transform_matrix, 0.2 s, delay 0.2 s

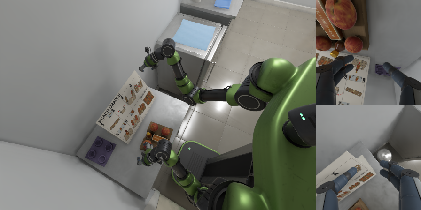R 648 -280 298, 41 -13 -90, -53 -84 -12, 51, tips 0 -35 145, 12 34 146, -12 33 146. L 449 172 129, 52 -13 -84, 6 99 -12, 67, tips 0 43 145, 12 -41 146, -12 -42 147. Base. Camera 275 226 1036, 23 -37 -90, -89 -46 -4
right matrix: 0.741 -0.533 0.409 0.648 -0.530 -0.838 -0.131 -0.280 0.412 -0.120 -0.903 0.298; gripper: 0.051; thumb: 0.000 -0.035 0.145; index: 0.012 0.034 0.146; middle: -0.012 0.033 0.146
left matrix: -0.852 0.057 0.521 0.449 -0.013 0.991 -0.130 0.172 -0.524 -0.117 -0.844 0.129; gripper: 0.067; thumb: 0.000 0.043 0.145; index: 0.012 -0.041 0.146; middle: -0.012 -0.042 0.147
base: 0.000 0.000 0.000

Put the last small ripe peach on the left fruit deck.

right gripper: 0.052
left matrix: -0.596 -0.312 0.740 0.472 -0.588 0.797 -0.137 0.181 -0.547 -0.517 -0.658 0.128; index: 0.012 -0.042 0.147
